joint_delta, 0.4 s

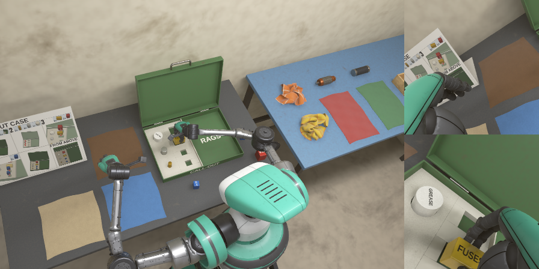R joints 88 22 -84 83 -134 78 -107, 618 -35 63, 0 0 -100, 99 -15 0, 28, tips 15 23 125, 23 65 126, 6 66 125, -10 43 55, -22 42 51. L joints 100 82 -62 110 83 -85 28, 481 363 284, 0 -1 -100, -100 0 0, 96, tips 15 12 123, 21 -106 124, 4 -106 125, -13 -107 122, -28 -104 102. Torso joints 238. Base. Camera -191 549 1637, 41 -37 -83, -53 -84 12

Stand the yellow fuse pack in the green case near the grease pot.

R499494499490496504511486t501510498i499493499m501496499r500499500l501500501 B500500500
